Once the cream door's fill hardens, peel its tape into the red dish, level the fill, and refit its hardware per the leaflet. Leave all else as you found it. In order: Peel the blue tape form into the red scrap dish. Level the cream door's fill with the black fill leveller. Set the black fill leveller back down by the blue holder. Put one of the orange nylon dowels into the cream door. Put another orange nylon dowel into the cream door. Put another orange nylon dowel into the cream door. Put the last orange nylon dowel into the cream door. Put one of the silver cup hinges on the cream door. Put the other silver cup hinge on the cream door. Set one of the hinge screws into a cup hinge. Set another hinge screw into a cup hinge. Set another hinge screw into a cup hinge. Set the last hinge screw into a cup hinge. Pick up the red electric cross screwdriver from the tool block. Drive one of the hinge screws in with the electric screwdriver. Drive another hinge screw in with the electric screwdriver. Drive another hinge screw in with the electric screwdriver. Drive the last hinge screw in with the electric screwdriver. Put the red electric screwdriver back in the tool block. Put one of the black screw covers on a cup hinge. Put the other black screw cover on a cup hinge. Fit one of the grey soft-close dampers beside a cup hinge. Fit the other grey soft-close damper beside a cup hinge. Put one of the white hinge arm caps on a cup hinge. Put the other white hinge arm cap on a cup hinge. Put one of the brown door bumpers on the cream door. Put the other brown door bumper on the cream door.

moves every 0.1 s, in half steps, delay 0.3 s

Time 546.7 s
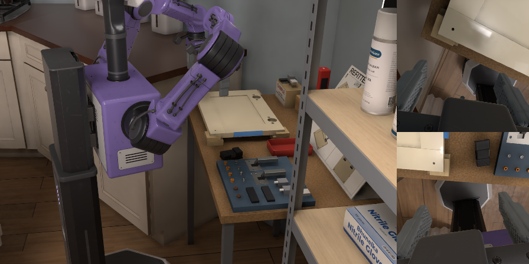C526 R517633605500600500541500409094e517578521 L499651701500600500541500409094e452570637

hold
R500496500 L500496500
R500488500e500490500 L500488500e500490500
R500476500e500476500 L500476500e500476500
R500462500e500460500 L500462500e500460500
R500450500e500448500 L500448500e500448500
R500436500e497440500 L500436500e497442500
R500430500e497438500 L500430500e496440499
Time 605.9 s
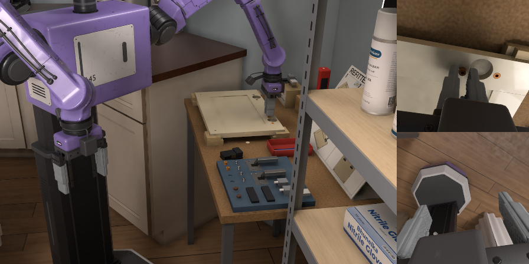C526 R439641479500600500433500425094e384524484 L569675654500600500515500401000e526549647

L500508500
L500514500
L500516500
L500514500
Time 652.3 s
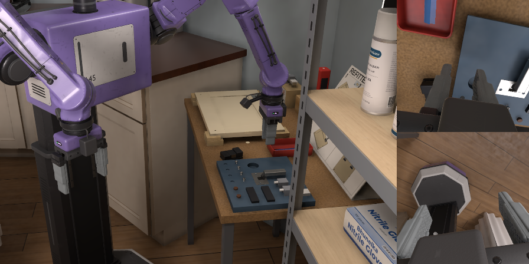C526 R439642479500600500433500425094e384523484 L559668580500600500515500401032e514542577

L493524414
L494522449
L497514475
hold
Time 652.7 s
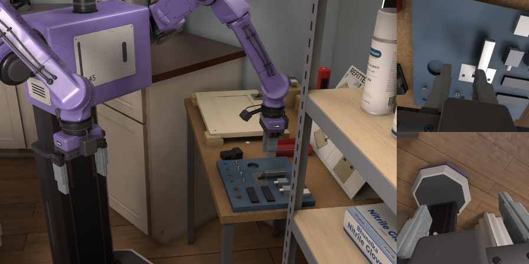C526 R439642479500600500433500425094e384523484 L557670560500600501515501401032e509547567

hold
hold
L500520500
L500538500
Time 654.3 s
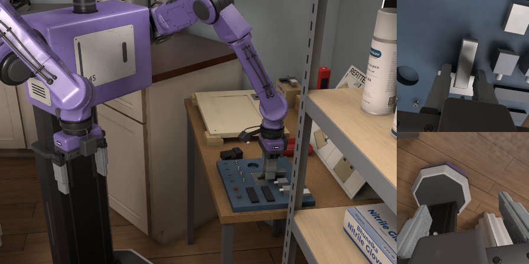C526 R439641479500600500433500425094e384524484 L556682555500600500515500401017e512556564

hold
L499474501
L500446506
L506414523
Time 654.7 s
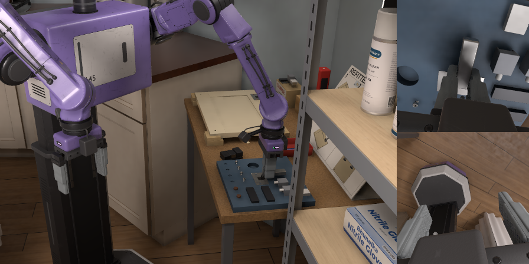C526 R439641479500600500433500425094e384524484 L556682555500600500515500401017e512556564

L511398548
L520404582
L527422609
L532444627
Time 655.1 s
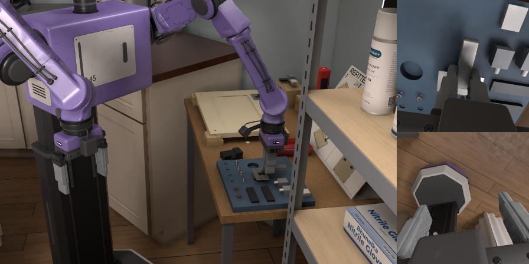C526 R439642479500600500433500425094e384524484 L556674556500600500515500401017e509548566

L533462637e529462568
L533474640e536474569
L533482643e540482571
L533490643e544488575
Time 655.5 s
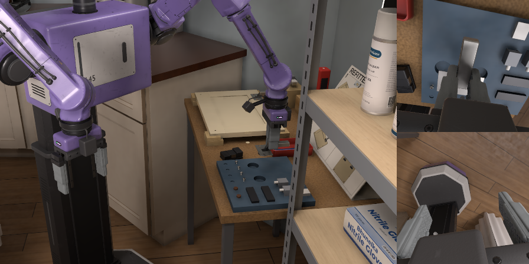C526 R439642479500600500433500425094e384524484 L561662572500600500515500401017e511539577

L534494644e546494579
L534498644e544500580
L536500646e543506582
L534500644e540510582
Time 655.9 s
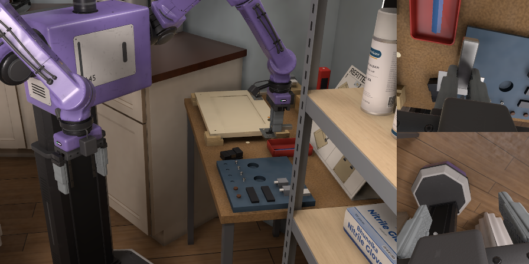C526 R439642479500600500433500425094e384523484 L566659593500600499515500401017e518536588

L533500646e537514582
L533500646
L533500646
L533504643
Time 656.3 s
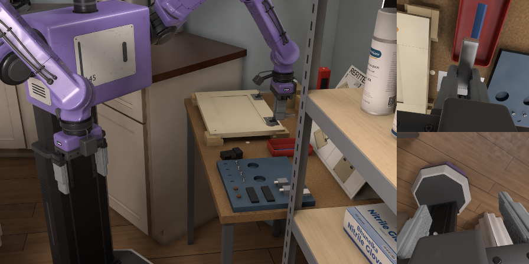C526 R439642479500600500433500425094e384524484 L571659615500600499515500401017e524537601

L532510636
L524522609
L517532579
L510528544
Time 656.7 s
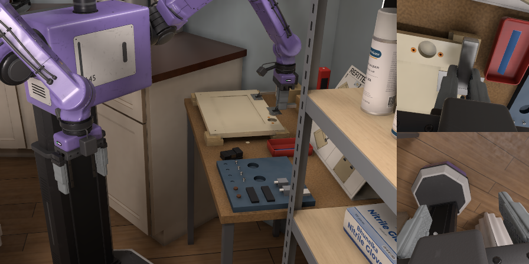C526 R439641479500600500433500425094e383524484 L577659637499600499515500401017e529541614

L504518521
hold
hold
hold
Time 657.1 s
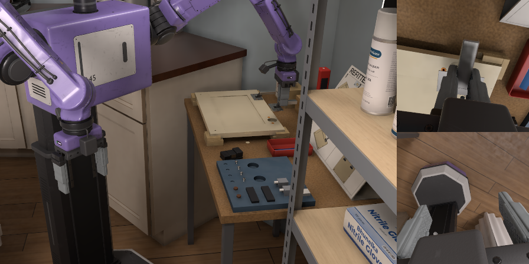C526 R439641479500600500433500425094e384524484 L580664649499600500515500401017e532546621

L500500500
L500502500
L496516499
L490530499
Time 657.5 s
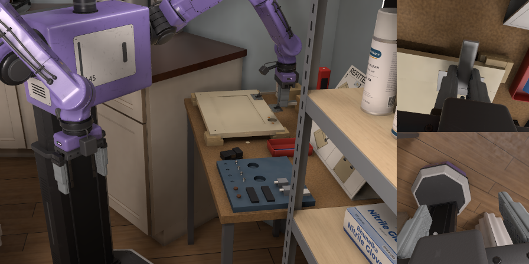C526 R439641479500600500433500425094e384524484 L580664650500600500515500401017e532546621

L486542497
L486544497
L490536499
L494526500
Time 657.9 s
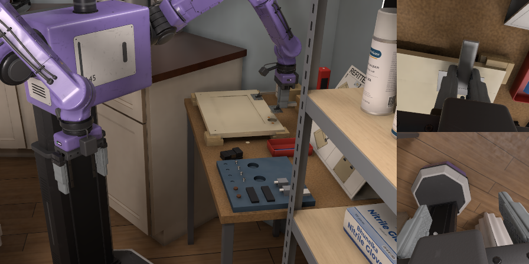C526 R439642479500600500433500425094e384524484 L579667650500600500515500401017e533548622

L497518500
L500514500
L500514500
L500514500
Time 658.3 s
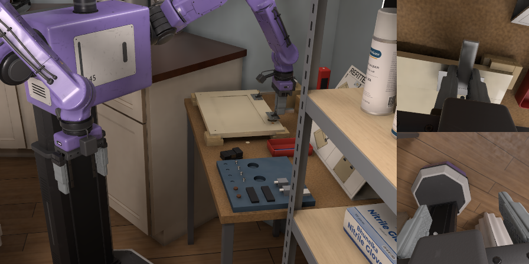C526 R439641479500600500433500425094e384524484 L578672649500600500515500401017e535551623

L499516499
L499514499
hold
L500504500
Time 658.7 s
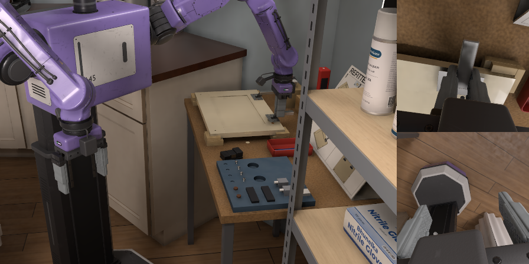C526 R439641479500600500433500425094e384524484 L578675649500600500515500401017e535552623

hold
hold
L500502500500500500515
L500500500
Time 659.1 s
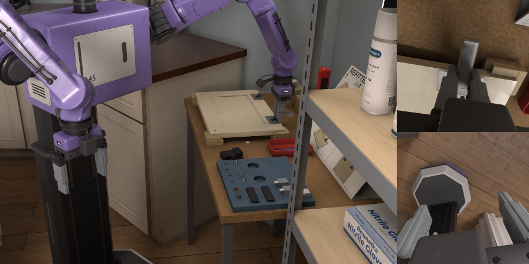C526 R439641479500600500433500425094e384524484 L577676649500600500515500401017e536553623

hold
hold
L500496500
hold
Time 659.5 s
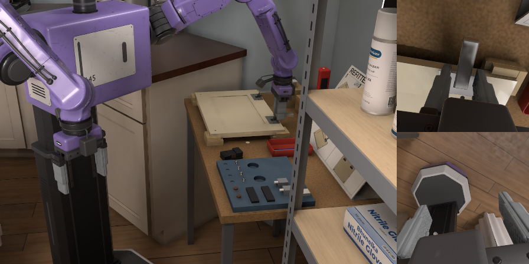C526 R439642479500600500433500425094e384524484 L577676649500600500515500401032e536553624

hold
hold
L497476494
L493456482
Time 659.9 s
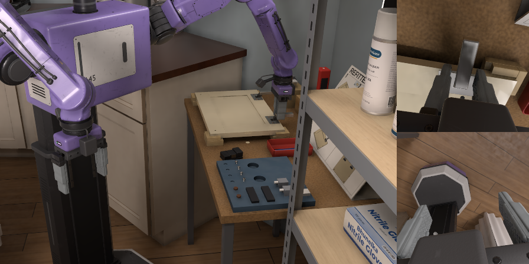C526 R439641479500600500433500425094e384524484 L577676649500600500515500401032e536553623

L479450448
L463462412500498500497e473450436
L452480384e473456422
L447492369
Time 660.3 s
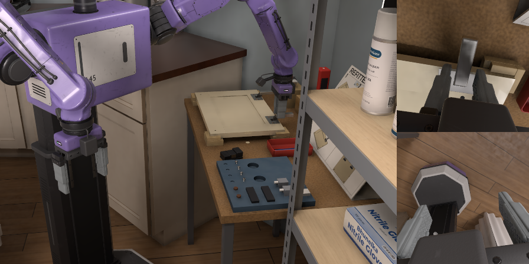C526 R439641479500600500433500425094e384524484 L577672648500600500515500401032e534549621

L444498363
L443500362
L442500363
L442500363500502500496
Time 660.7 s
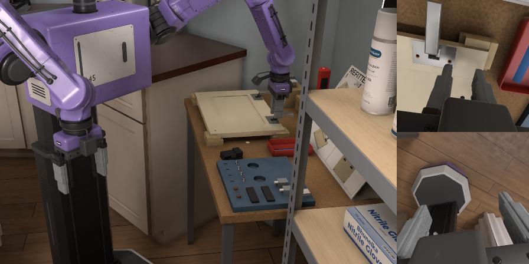C526 R439642479500600500433500425094e384524484 L570669631500600500516500401029e529542609

L442500363
L442500363
L442500363499500501500
L443500362
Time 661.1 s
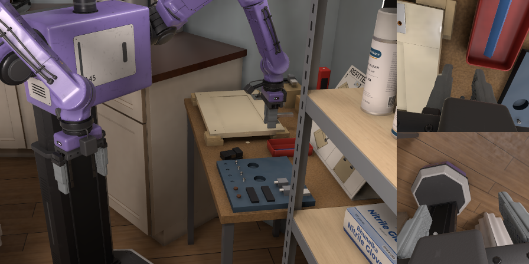C526 R439641479500600500433500425094e384524484 L562669610500600500516500401025e524539597

L443500362e439500411
L443500362499500501496e433504411
L443500362e429508413
L443500362e426512418
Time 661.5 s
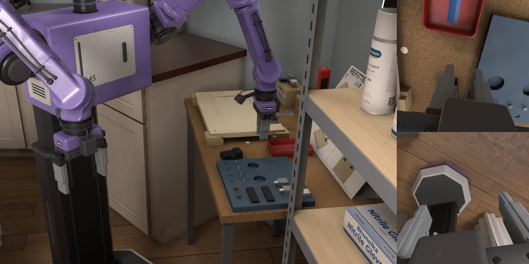C526 R439641479500600500433500425094e384524484 L553669589500600500516500401025e516538583

L443506364e433514431
L446512373e450518448
L456526397e477522466
L469534427e501526479
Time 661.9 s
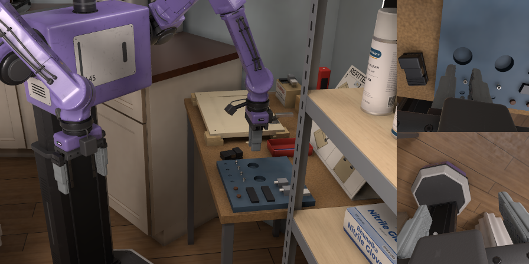C526 R439642479500600500433500425094e384523484 L545668568500600500516500401021e505539570

L483530458e514522491
L493520479e511512497
hold
hold
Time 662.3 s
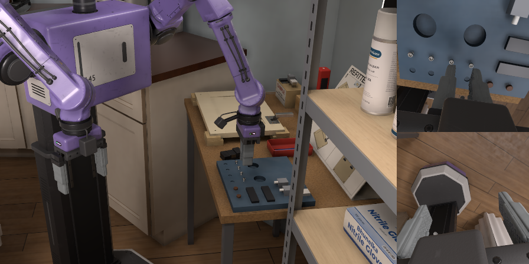C526 R439642479500600500433500425094e384523484 L538672553500600501516501401021e502543565

hold
L500518500
L501536499
L501550499
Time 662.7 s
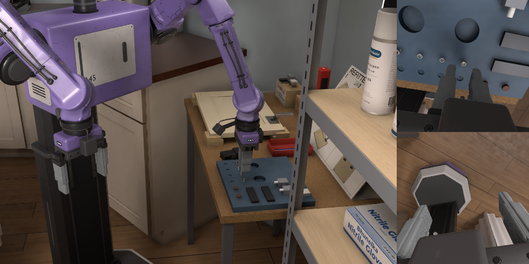C526 R439641479500600500433500425094e384523484 L538674551500600500516500401021e503544565

L501552499
L500540500
L499526499
hold
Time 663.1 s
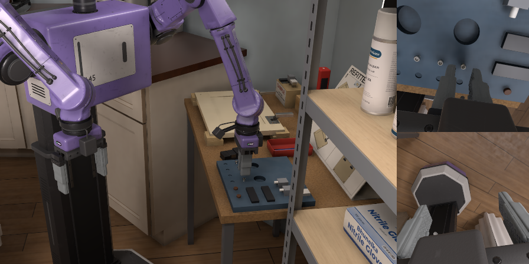C526 R439641479500600500433500425094e384523484 L538679551499600500516500401021e506548564

hold
L500502500
L500502500500500500494
hold
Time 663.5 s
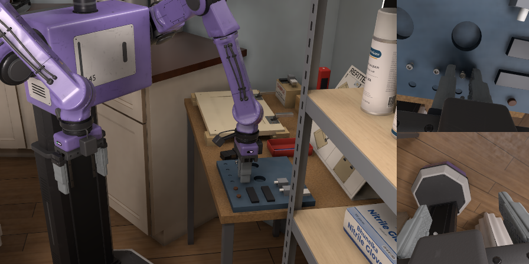C526 R439641479500600500433500425094e384523484 L538683551500600500516500401021e507551563

L500500500500500500495
hold
L500500500500500500497
hold
